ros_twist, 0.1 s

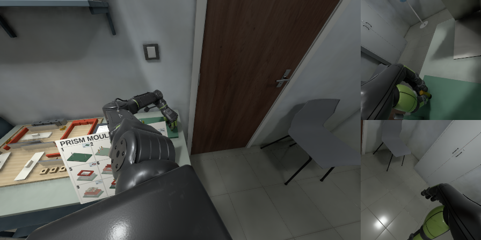R 329 -378 1211, 0 0 -100, 100 1 0, 96, tips 15 -12 123, 21 106 124, 4 106 125, -13 107 122, -28 104 102. L 224 604 850, 5 -4 -100, -46 88 -6, 3, tips 15 -37 124, 23 -55 125, 6 -54 125, -10 -43 56, -22 -42 51. Base. Head 66 43. Camera 53 77 1433, 30 67 -68, 91 -41 0

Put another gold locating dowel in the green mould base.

right_twist: {linear: {x: 0.000, y: 0.000, z: 0.000}, angular: {x: 0.00, y: 0.00, z: 0.00}}
right_gripper: {position: 0.096}
right_thumb: {thumb_x: 0.000, thumb_y: 0.000, thumb_z: 0.000}
right_index: {index_x: 0.000, index_y: 0.000, index_z: 0.000}
right_middle: {middle_x: 0.000, middle_y: 0.000, middle_z: 0.000}
right_ring: {ring_x: 0.000, ring_y: 0.000, ring_z: 0.000}
right_little: {little_x: 0.000, little_y: 0.000, little_z: 0.000}
left_twist: {linear: {x: -0.001, y: 0.002, z: -0.011}, angular: {x: 0.00, y: 0.00, z: 0.00}}
left_gripper: {position: 0.000}
left_thumb: {thumb_x: 0.000, thumb_y: 0.000, thumb_z: 0.000}
left_index: {index_x: 0.000, index_y: 0.000, index_z: 0.000}
left_middle: {middle_x: 0.000, middle_y: 0.000, middle_z: 0.000}
left_ring: {ring_x: 0.000, ring_y: 0.000, ring_z: 0.000}
left_little: {little_x: 0.000, little_y: 0.000, little_z: 0.000}
cmd_vel: {linear: {x: 0.000, y: 0.000}, angular: {z: 0.00}}
head: {pan: 0.00, tilt: 0.00}
